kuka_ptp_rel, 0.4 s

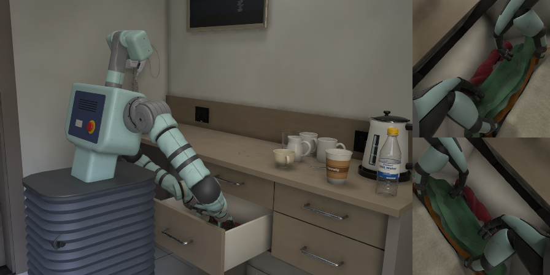R joints 19 48 -47 93 15 -37 65, 444 -252 535, 5 6 -100, 98 20 6, 47, tips 13 10 105, 18 69 105, 3 69 105. L joints 51 -1 -77 59 12 -64 102, 445 -120 535, 4 -6 -100, -97 23 -5, 46, tips 13 -10 105, 17 -69 105, 4 -69 105. Torso joints 162. Base. Camera -674 -1306 1259, 67 71 -20, 73 -69 2

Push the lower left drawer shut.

R: PTP_REL {A1 -0.68, A2 1.57, A3 0.57, A4 3.08, A5 1.22, A6 -1.84, A7 0.46}
R: GRIP(47.2)
L: PTP_REL {A1 0.42, A2 1.76, A3 -0.37, A4 4.45, A5 2.14, A6 -3.41, A7 0.88}
L: GRIP(47.3)
